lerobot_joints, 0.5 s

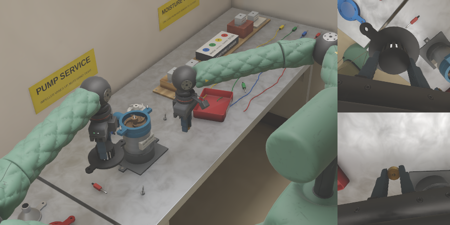R joints 101 44 -102 107 -84 83 -144, 753 -167 103, 0 0 -100, -45 89 0, 22. L joints 113 50 -99 115 106 -92 111, 682 198 257, 0 0 -100, 73 -69 0, 55. Torso joints 512. Camera -331 654 1199, 66 -45 -60, -60 -79 -6
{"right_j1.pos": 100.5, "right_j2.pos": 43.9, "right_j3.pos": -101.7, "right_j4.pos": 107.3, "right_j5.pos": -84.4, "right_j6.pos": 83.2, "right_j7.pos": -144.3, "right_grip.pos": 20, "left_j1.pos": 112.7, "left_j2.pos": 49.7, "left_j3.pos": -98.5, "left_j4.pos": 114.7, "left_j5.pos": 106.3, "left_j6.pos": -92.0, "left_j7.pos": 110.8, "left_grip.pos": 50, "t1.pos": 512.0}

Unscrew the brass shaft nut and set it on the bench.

{"right_j1.pos": 95.7, "right_j2.pos": 44.7, "right_j3.pos": -104.4, "right_j4.pos": 107.9, "right_j5.pos": -89.5, "right_j6.pos": 78.6, "right_j7.pos": -143.0, "right_grip.pos": 0, "left_j1.pos": 112.8, "left_j2.pos": 49.7, "left_j3.pos": -98.5, "left_j4.pos": 114.7, "left_j5.pos": 106.3, "left_j6.pos": -92.1, "left_j7.pos": 110.9, "left_grip.pos": 41, "t1.pos": 511.0}
